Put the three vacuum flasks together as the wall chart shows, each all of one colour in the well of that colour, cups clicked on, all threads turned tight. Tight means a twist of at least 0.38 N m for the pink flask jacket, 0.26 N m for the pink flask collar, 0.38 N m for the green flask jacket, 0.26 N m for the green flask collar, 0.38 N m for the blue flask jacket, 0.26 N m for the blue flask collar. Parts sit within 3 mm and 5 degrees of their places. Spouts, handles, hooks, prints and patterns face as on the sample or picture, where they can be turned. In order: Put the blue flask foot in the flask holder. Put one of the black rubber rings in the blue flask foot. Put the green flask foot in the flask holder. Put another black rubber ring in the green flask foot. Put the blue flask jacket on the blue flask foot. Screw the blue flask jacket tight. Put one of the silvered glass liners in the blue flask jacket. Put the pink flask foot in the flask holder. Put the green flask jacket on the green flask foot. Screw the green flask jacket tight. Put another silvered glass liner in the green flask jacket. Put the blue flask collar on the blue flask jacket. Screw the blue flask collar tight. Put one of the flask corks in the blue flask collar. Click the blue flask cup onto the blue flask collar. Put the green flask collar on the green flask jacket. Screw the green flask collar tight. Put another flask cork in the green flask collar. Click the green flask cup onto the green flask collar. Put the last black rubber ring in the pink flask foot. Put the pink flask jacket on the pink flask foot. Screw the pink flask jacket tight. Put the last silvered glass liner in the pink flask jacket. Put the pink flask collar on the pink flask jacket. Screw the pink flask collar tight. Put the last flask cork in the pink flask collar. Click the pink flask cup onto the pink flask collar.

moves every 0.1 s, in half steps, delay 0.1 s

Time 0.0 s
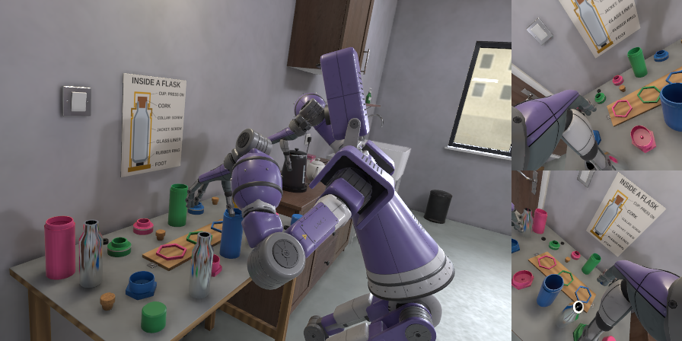C514 R522560529500600500408500539096t515488623i521606624m504606625r487607622e558514594 L479581465500600500592500461096t515512623i521394624m504394625r487393622e519580400

hold
R500494500e492506501 L500494500e505486492
R502480500e480510500 L500480500e510458483
R502464500e478502498 L500462500e514434477
R500450500500500502500e482490496 L500448500500500502500e514422479
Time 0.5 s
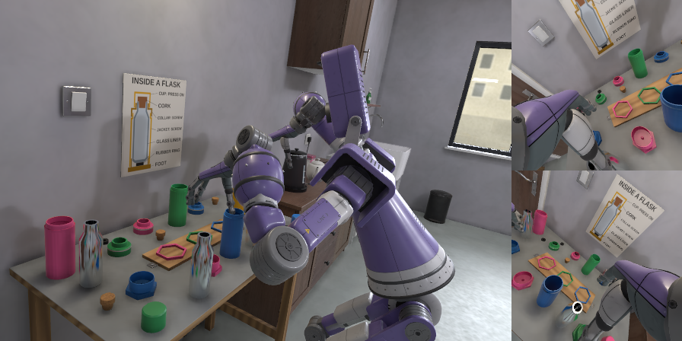C514 R523555529500600500408500539096t515488623i521606624m504606625r487607622e555515594 L479576465500600500592500461096t515512623i521394624m504394625r487393622e521572397

R500444498e486482495 L500444500e512424485
R500446498e491476493 L500444500e509428489
R500454500e494476495 L500452500e509436491
R500462502e496478496 L500462500e513444491
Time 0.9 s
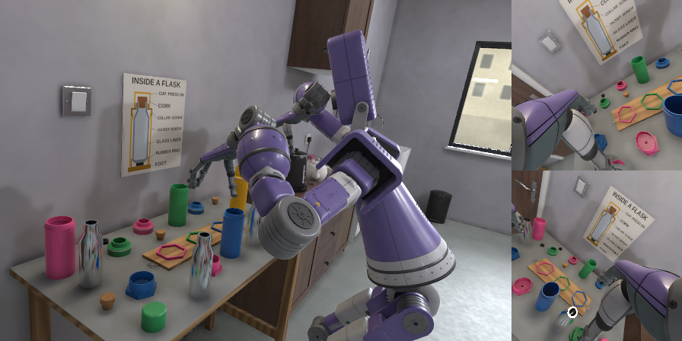C514 R523543529499600500408499539096t515488623i521606624m504606625r487607622e553510593 L479564465499600500592501461096t515512623i521394624m504394625r487393622e523556395

R498478502500500498500e496486498 L500478500500500498500e517452490
Re494500499 L498494502e511472491
R498504500 L500504502e505492494
hold
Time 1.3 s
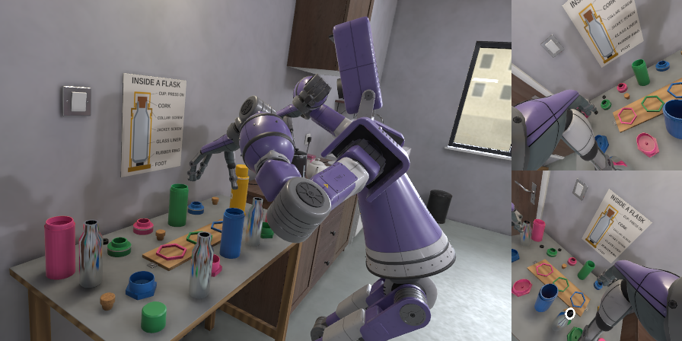C514 R522541529500600500408500539096t515488623i521606624m504606625r487607622e552509593 L479562465500600500592500461096t515512623i521394624m504394625r487393622e525549393

hold
hold
B502500498
B512498491
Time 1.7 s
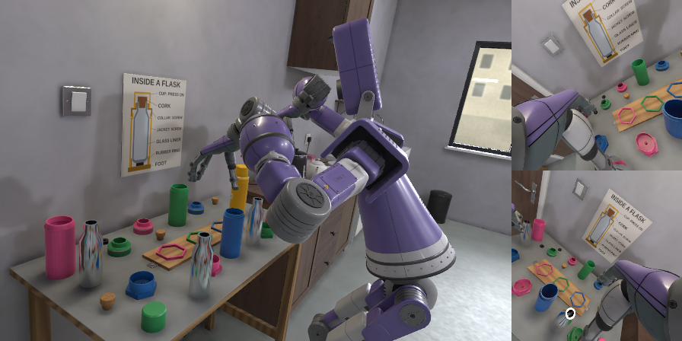C514 R522541529500600500408500539096t515488623i521606624m504606625r487607622e552509593 L479562465500600500592500461096t515512623i521394624m504394625r487393622e524549393

B527496479
L491502505 B541494468
B548493461
B547493463
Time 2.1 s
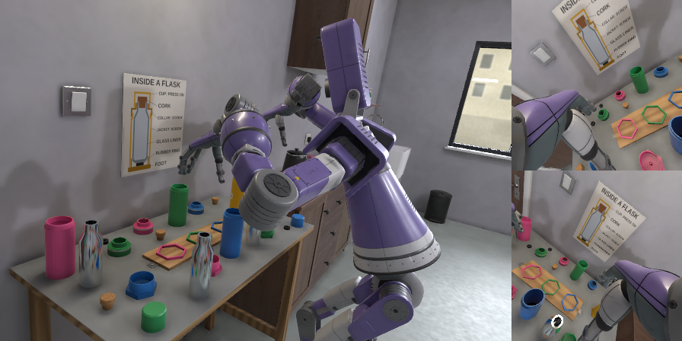C514 R512541544500600500412500547096t515488623i521606624m504606625r487607622e548509605 L463562485500600500588500453096t515512623i521394624m504394625r487393622e503549409

B537494471
B522497482
hold
hold
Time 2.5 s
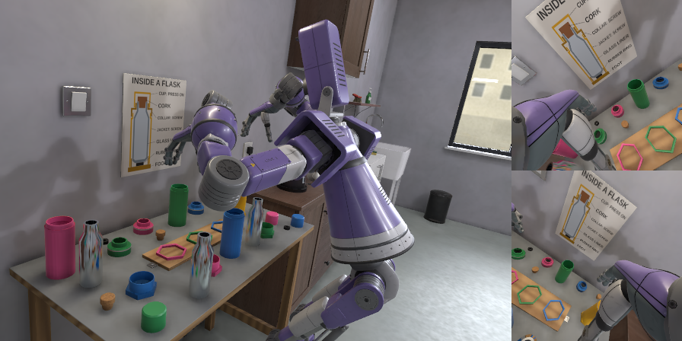C514 R505541556500600500415500552096t515488623i521606624m504606625r487607622e545509614 L453562500500600500585499448096t515512623i521394624m504394625r487393622e488549421

hold
hold
hold
hold
